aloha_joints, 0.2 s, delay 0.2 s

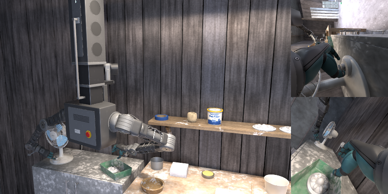R joints 57 35 -104 108 -150 -6 -158, 335 111 158, 4 61 -79, 7 79 61, 56, tips 15 11 124, 21 82 125, 4 82 125, -13 82 122. L joints -8 73 -84 29 -149 -99 138, 133 688 60, 77 -13 -63, 16 99 -1, 27, tips 14 -18 124, 15 -78 125, 7 -43 68, -10 -41 61. Torso joints 534. Base. Camera -1011 -1137 952, 81 57 -17, 57 -82 -1
[-0.137, 1.277, -1.466, 0.513, -2.596, -1.722, 2.414, 0.29, 0.014, -0.018, 0.124, 0.015, -0.078, 0.125, 0.007, -0.043, 0.068, -0.010, -0.041, 0.061, 0.998, 0.608, -1.820, 1.880, -2.622, -0.099, -2.760, 0.58, 0.015, 0.011, 0.124, 0.021, 0.082, 0.125, 0.004, 0.082, 0.125, -0.013, 0.082, 0.122, 0.534, 0.000, 0.000, 0.000]

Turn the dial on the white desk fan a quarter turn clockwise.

[-0.401, 1.531, -1.515, 0.968, -2.273, -1.682, 2.211, 0.29, 0.014, -0.017, 0.124, 0.015, -0.077, 0.126, 0.007, -0.043, 0.073, -0.010, -0.040, 0.066, 0.998, 0.609, -1.820, 1.880, -2.622, -0.099, -2.760, 0.58, 0.015, 0.012, 0.124, 0.020, 0.082, 0.125, 0.004, 0.082, 0.125, -0.013, 0.082, 0.121, 0.534, 0.000, 0.000, 0.000]
